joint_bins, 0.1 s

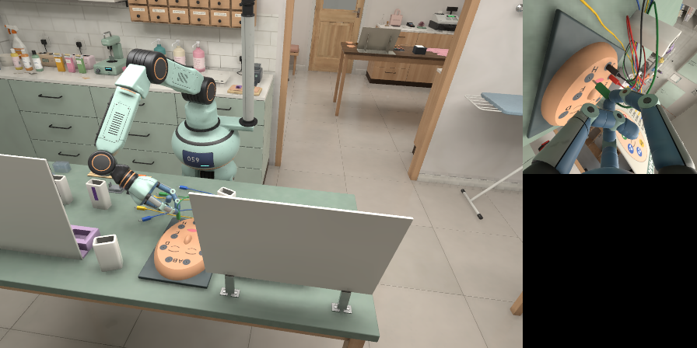R joints 12 49 80 60 73 -136, 571 80 101, 3 83 -56, 0 56 83, 14, tips 0 28 102, 8 3 143, -7 3 143. Torso joints 284. Base. Camera 1332 417 755, -84 -8 -54, -12 99 4

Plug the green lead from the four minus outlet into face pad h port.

125 130 125 125 125 134 0 128 128 128 128 128 128 128 128 128 128 128 128 128
